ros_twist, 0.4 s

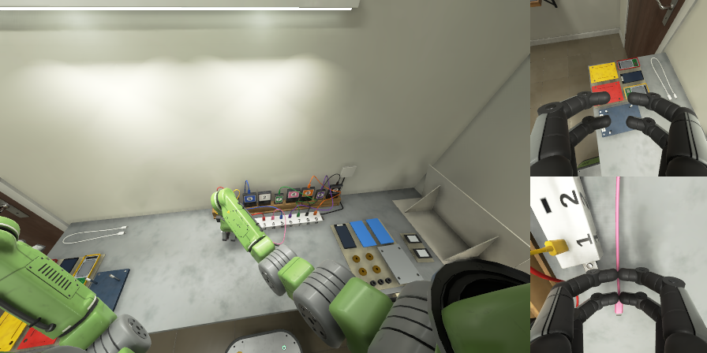R 544 77 33, 0 0 -100, -97 23 0, 0, tips 18 -7 131, 18 7 131, -18 8 131, -18 -8 131. L 356 591 329, 16 62 -77, 97 -26 0, 21, tips 18 18 131, 18 -18 131, -18 -18 131, -18 18 130. Base. Camera 115 -10 803, 71 -11 -69, -15 -99 0

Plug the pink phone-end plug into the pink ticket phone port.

right_twist: {linear: {x: 0.007, y: -0.040, z: 0.128}, angular: {x: -0.31, y: -0.81, z: 0.35}}
right_gripper: {position: 0.000}
right_thumb: {thumb_x: 0.000, thumb_y: 0.005, thumb_z: -0.007}
right_index: {index_x: 0.000, index_y: -0.010, index_z: -0.007}
right_middle: {middle_x: 0.000, middle_y: -0.008, middle_z: -0.005}
right_ring: {ring_x: 0.000, ring_y: 0.010, ring_z: -0.007}
left_twist: {linear: {x: 0.000, y: 0.001, z: 0.000}, angular: {x: 0.00, y: 0.00, z: 0.00}}
left_gripper: {position: 0.021}
left_thumb: {thumb_x: 0.000, thumb_y: 0.000, thumb_z: 0.000}
left_index: {index_x: 0.000, index_y: 0.000, index_z: 0.000}
left_middle: {middle_x: 0.000, middle_y: 0.000, middle_z: 0.000}
left_ring: {ring_x: 0.000, ring_y: 0.000, ring_z: 0.000}
cmd_vel: {linear: {x: 0.000, y: 0.000}, angular: {z: 0.000}}
